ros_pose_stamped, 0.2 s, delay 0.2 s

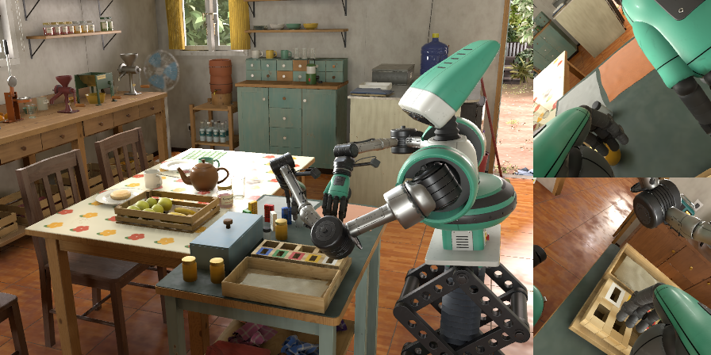R 356 -41 941, 1 0 -100, -3 100 0, 48, tips 15 16 125, 21 78 126, 4 78 125, -13 79 122, -28 81 109. L 502 -36 941, 0 0 -100, -2 100 0, 45, tips 15 -17 125, 21 -77 126, 4 -77 125, -13 -77 122, -28 -79 110. Base. Camera -79 1591 1594, 37 -88 -29, -92 -38 -2
right_pose: {position: {x: 0.3562, y: -0.0411, z: 0.9410}, orientation: {x: -0.017, y: 1.000, z: 0.001, w: 0.006}}
right_gripper: {position: 0.0475}
right_thumb: {thumb_x: 0.0147, thumb_y: 0.0155, thumb_z: 0.1248}
right_index: {index_x: 0.0209, index_y: 0.0782, index_z: 0.1257}
right_middle: {middle_x: 0.0039, middle_y: 0.0779, middle_z: 0.1250}
right_ring: {ring_x: -0.0127, ring_y: 0.0790, ring_z: 0.1218}
right_little: {little_x: -0.0277, little_y: 0.0811, little_z: 0.1091}
left_pose: {position: {x: 0.5022, y: -0.0365, z: 0.9414}, orientation: {x: 0.011, y: -1.000, z: -0.002, w: 0.001}}
left_gripper: {position: 0.0447}
left_thumb: {thumb_x: 0.0151, thumb_y: -0.0169, thumb_z: 0.1247}
left_index: {index_x: 0.0213, index_y: -0.0767, index_z: 0.1256}
left_middle: {middle_x: 0.0039, middle_y: -0.0766, middle_z: 0.1255}
left_ring: {ring_x: -0.0127, ring_y: -0.0772, ring_z: 0.1217}
left_little: {little_x: -0.0278, little_y: -0.0793, little_z: 0.1096}
base: {forward: 0.0000, left: 0.0000, turn_left: 0.000}

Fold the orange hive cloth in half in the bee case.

right_pose: {position: {x: 0.3559, y: -0.1128, z: 0.9331}, orientation: {x: -0.018, y: 1.000, z: -0.001, w: 0.005}}
right_gripper: {position: 0.0574}
right_thumb: {thumb_x: 0.0146, thumb_y: 0.0096, thumb_z: 0.1247}
right_index: {index_x: 0.0209, index_y: 0.0842, index_z: 0.1255}
right_middle: {middle_x: 0.0039, middle_y: 0.0842, middle_z: 0.1254}
right_ring: {ring_x: -0.0127, ring_y: 0.0849, ring_z: 0.1219}
right_little: {little_x: -0.0275, little_y: 0.0854, little_z: 0.1092}
left_pose: {position: {x: 0.4996, y: -0.1081, z: 0.9334}, orientation: {x: 0.011, y: -1.000, z: 0.000, w: 0.000}}
left_gripper: {position: 0.0554}
left_thumb: {thumb_x: 0.0149, thumb_y: -0.0098, thumb_z: 0.1247}
left_index: {index_x: 0.0212, index_y: -0.0837, index_z: 0.1256}
left_middle: {middle_x: 0.0039, middle_y: -0.0838, middle_z: 0.1255}
left_ring: {ring_x: -0.0127, ring_y: -0.0844, ring_z: 0.1217}
left_little: {little_x: -0.0278, little_y: -0.0866, little_z: 0.1097}
base: {forward: -0.0002, left: 0.0001, turn_left: 0.000}
